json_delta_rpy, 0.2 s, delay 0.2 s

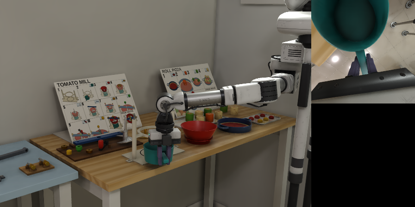R 492 587 63, 0 0 -100, -70 -72 0, 20. Base. Camera -236 1745 622, 54 -81 -24, -83 -56 1

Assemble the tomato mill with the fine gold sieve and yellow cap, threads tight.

{"arm": {"position": {"x": 11.9, "y": -25.7, "z": -0.3}, "rotation": {"roll": 0.0, "pitch": -0.1, "yaw": 5.5}, "grip": 0.00}}
